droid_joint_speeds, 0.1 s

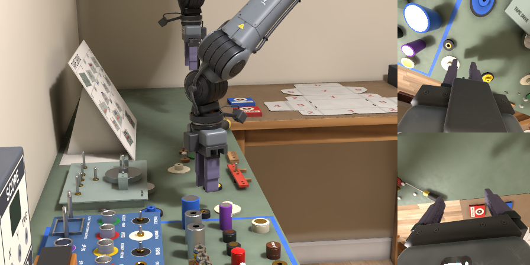R joints 19 60 -86 123 -40 -56 -60, 138 -223 180, 1 3 -100, 6 -100 -3, 94. L joints -31 38 7 76 -44 -33 64, 157 515 54, 0 0 -100, 36 -93 0, 30. Torso joints 716. Base. Camera 267 1793 526, -7 -96 -27, -100 8 -2

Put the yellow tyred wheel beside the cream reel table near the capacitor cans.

[0.00, 0.00, 0.00, 0.00, 0.00, 0.00, 0.00, 0.00, -0.30, -0.21, -0.09, 0.62, 0.19, -0.36, 0.17, 0.68, 0.000, 0.000, 0.000, 0.00]
